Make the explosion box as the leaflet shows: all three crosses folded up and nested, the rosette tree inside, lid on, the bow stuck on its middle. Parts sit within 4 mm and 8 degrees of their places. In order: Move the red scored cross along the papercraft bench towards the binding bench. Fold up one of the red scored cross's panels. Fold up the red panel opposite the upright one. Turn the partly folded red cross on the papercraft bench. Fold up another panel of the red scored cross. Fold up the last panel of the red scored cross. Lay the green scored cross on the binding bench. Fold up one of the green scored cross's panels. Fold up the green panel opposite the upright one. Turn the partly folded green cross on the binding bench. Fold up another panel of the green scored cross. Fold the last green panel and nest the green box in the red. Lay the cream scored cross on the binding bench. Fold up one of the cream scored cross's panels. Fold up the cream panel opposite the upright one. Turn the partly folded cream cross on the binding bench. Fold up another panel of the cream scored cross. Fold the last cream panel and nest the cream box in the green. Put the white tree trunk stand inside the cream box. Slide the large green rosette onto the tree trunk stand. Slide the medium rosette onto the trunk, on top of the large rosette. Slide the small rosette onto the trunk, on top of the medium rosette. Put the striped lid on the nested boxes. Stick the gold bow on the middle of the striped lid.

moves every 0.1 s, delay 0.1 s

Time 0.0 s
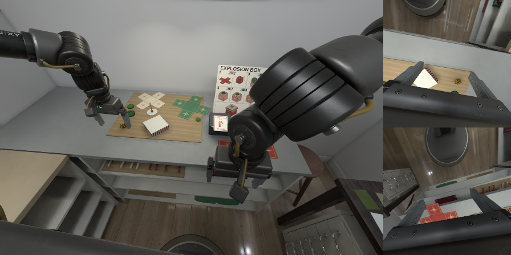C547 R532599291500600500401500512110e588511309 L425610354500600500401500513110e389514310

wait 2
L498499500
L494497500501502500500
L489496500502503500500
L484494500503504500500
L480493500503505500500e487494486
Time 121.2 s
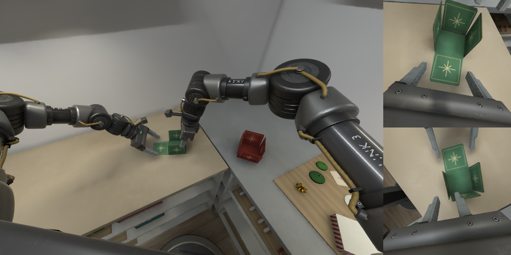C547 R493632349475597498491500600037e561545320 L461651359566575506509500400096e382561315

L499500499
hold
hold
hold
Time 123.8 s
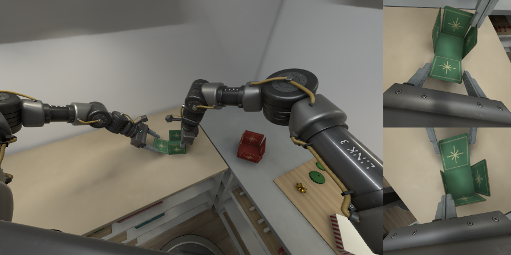C547 R493639350475597498491500600000e560550320 L463647359566575506509500400078e382559315

hold
L499503500
L485511499499500500519
R499501500 L486510499
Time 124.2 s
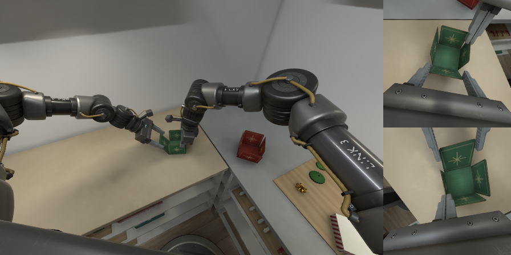C547 R492639350475597498491500600000e559550320 L468641359566575506509500400077e383555317

hold
L500501500
hold
hold
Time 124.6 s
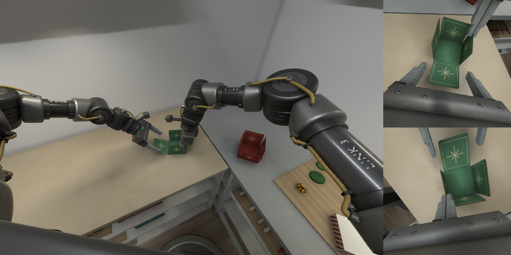C547 R493639350474597498491500600000e559550320 L465644359566575505509499400096e383556316

L495504500
L487512499
L480519498
L477522498
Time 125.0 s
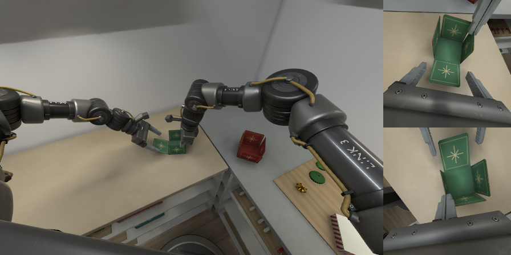C547 R493639350475597498491500600000e559550320 L463645359566575505509499400096e382557315

L479519499
L484515499
L491509499
L496504500
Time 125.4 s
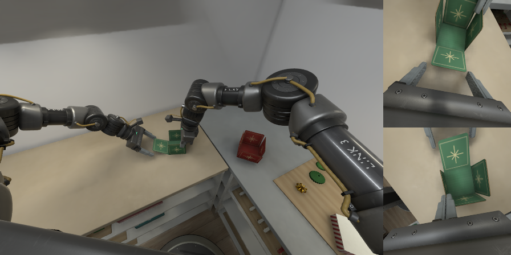C547 R493639350475597498491500600000e559550320 L456653358566575505509499400096e380561313

hold
hold
L500500500500500500460
L500500500500500500460
L500500500500500500460
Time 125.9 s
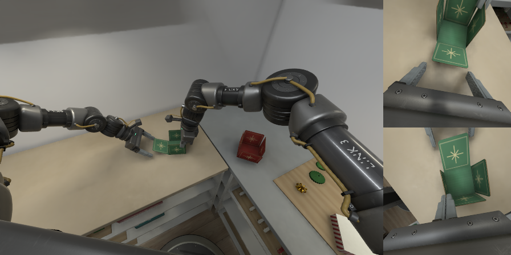C547 R493639350475597498491500600000e559550320 L454654358566575505509499400096e379562313

L500500500500500500460
L500500500500500500463
hold
hold
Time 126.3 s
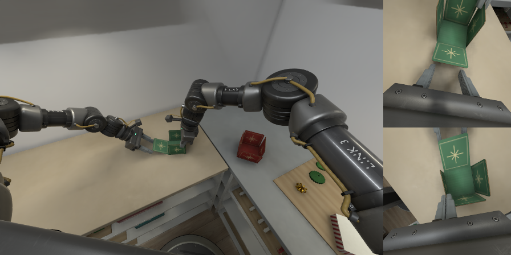C547 R493639350475597498491500600000e559550320 L454654358566575505509499400056e379562313

hold
L504494500
L510483500
L518474501
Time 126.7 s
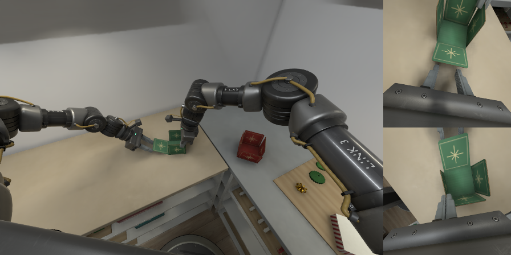C547 R493639350475597498491500600000e559550320 L455653358566575505509499400040e379561313

L524473502
L529480503
L532489503
L534498502e520500515
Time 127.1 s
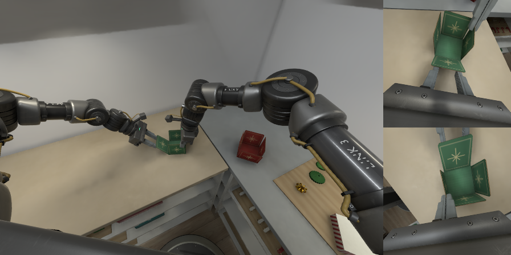C547 R493639350475597498491500600000e559550320 L463644359566575505509499400040e381557315

L533505502e521504514
L530509502e521508514
L526512502e519511512
L522513502e517511510
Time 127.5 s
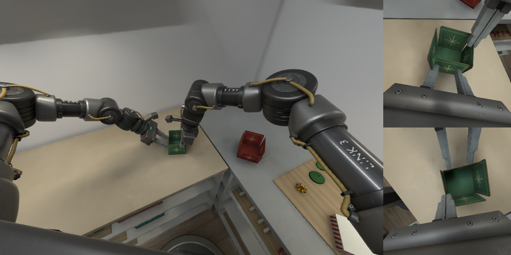C547 R493640350475597498491500600000e559550320 L475645360566575505509499400040e389559320

L516514501e515509508
L511515501
L506516501
L503514500
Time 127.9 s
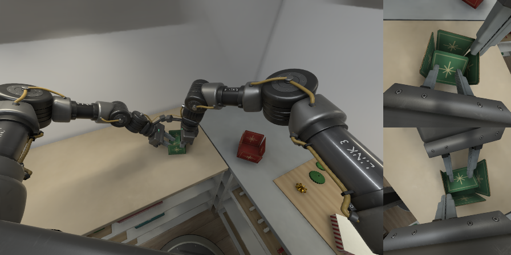C547 R493640350475597498491500600000e559550320 L482651361566575505509499400040e395563324

L501507500
hold
hold
L500501500500500500500
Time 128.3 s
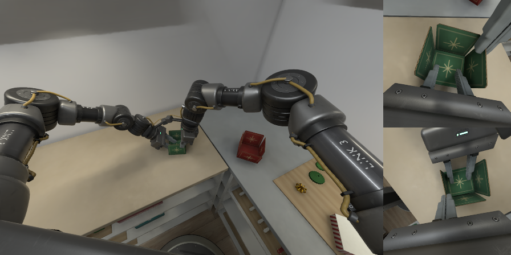C547 R493640350475597498491500600000e559550320 L483654361566575506509500400040e396565324

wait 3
L497496500
L491487499
L482481499
L474482498
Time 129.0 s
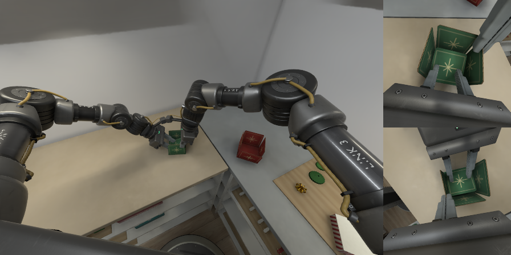C547 R493640350474597498491500600000e559550320 L481651360566575506509500400040e395564323

L470490498
L472498498
L480501499
L490502500
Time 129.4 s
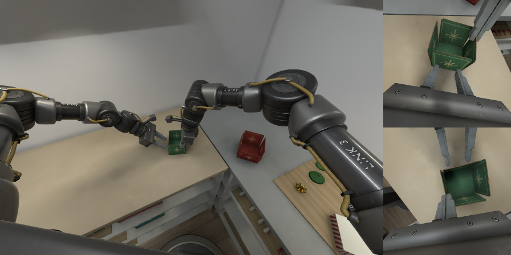C547 R493640350475597498491500600000e559550320 L470648360566575506509500400040e387560319

hold
hold
hold
hold
L490495499
